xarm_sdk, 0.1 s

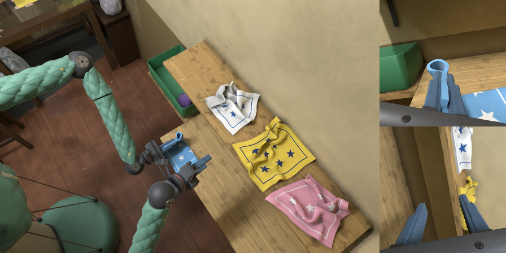R 802 -313 1123, 94 14 -31, 31 4 95, 50. L 786 -80 870, 100 1 0, 1 -93 -37, 6. Base. Camera 595 -554 2079, 23 37 -90, 83 -55 -2
right.set_servo_cartesian([802.5, -312.8, 1122.6, 108.2, -0.1, 98.3])
right.set_gripper_position(387)
left.set_servo_cartesian([786.1, -79.8, 870.3, -90.3, -68.1, -89.2])
left.set_gripper_position(48)
base.move(0.0, 0.0, 0.0)

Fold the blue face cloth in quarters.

right.set_servo_cartesian([802.5, -312.6, 1122.7, 108.2, 0.0, 98.3])
left.set_servo_cartesian([785.9, -94.6, 867.7, -90.3, -58.7, -89.3])
left.set_gripper_position(38)
base.move(-0.1, 0.1, 0.0)
